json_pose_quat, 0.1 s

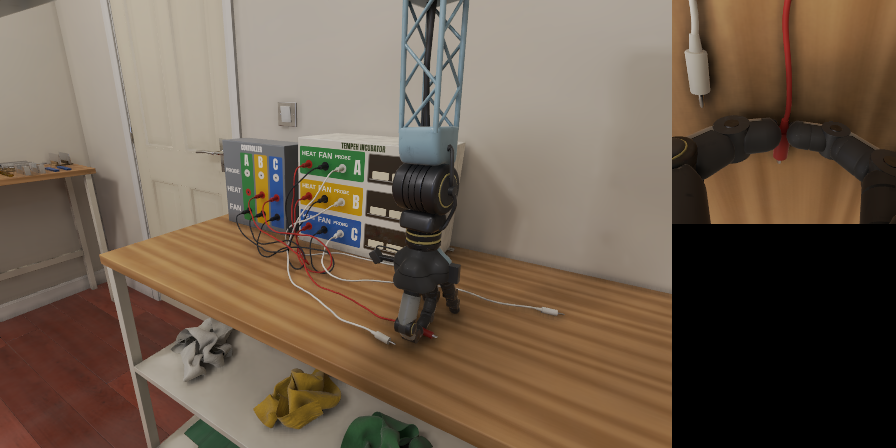R 573 -194 826, 1 -7 -100, 100 -8 2, 4, tips 0 -15 156, 30 117 163, 0 12 159, -30 112 167. Camera 39 -326 1222, 81 49 -33, 53 -85 3
{"arm": {"position": [0.573, -0.194, 0.826], "rotation": [0.030, 0.736, 0.676, -0.021], "gripper": 0.004, "thumb": [0.000, -0.015, 0.156], "index": [0.030, 0.117, 0.163], "middle": [0.000, 0.012, 0.159], "ring": [-0.030, 0.112, 0.167]}}

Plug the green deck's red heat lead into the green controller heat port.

{"arm": {"position": [0.572, -0.192, 0.845], "rotation": [0.023, 0.736, 0.676, -0.028], "gripper": 0.000, "thumb": [0.000, 0.004, 0.145], "index": [0.030, 0.109, 0.168], "middle": [0.000, -0.019, 0.137], "ring": [-0.030, 0.107, 0.171]}}
